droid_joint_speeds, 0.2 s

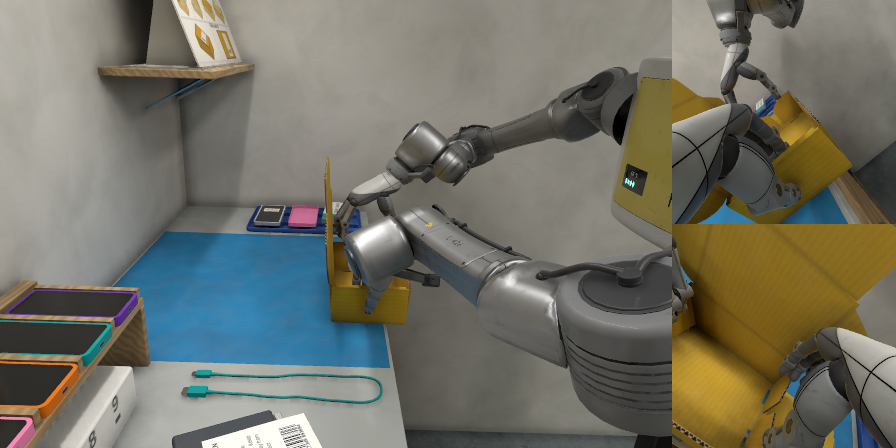R joints 34 59 -50 134 29 -82 70, 559 -231 935, 1 0 -100, 100 5 1, 67, tips 12 9 134, 25 92 136, 6 92 135, -11 92 131. L joints 59 44 -71 109 92 -33 -34, 559 -34 899, 7 -32 -95, 9 95 -31, 21, tips 15 -29 135, 25 -68 137, 6 -66 136, -11 -64 131. Torso joints 745. Base. Camera 633 731 1316, -1 -94 -34, -100 0 3

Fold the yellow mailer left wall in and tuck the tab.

[-0.02, -0.01, -0.01, -0.03, -0.03, 0.03, -0.01, 0.44, 0.002, 0.011, 0.002, 0.000, -0.018, 0.000, 0.000, -0.010, 0.002, 0.000, -0.014, 0.000, 0.08, -0.02, -0.10, 0.01, -0.19, -0.03, 0.33, 0.77, 0.000, 0.005, 0.000, 0.000, -0.005, -0.003, 0.000, -0.008, 0.003, 0.000, -0.007, 0.001, 0.000, 0.000, 0.000, 0.00]
